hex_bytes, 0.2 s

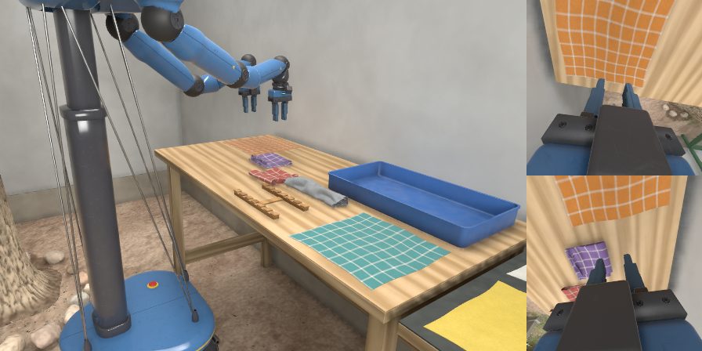R 77 307 1681, 2 100 2, 84 -3 54, 34. L -61 308 1890, 3 100 2, -84 4 -54, 34. Base. Camera 478, 0 32 95, 100 -1 0

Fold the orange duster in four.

7FC7FE7FE800800800A388048027FD800800800A378969257FE
